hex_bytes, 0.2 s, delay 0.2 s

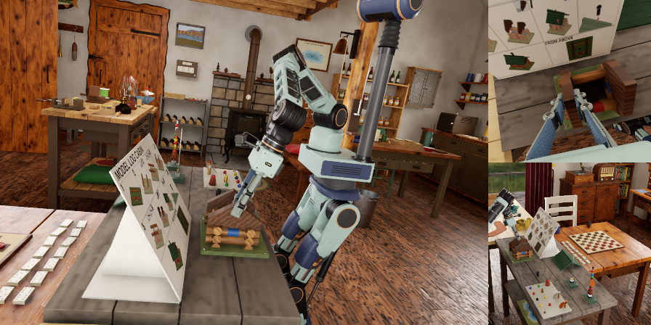R 28 332 866, -35 94 0, -12 -5 99, 22. Base. Camera 457, 3 23 97, 99 -14 0

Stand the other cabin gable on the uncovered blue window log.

8008058048267FA805FFF800800800
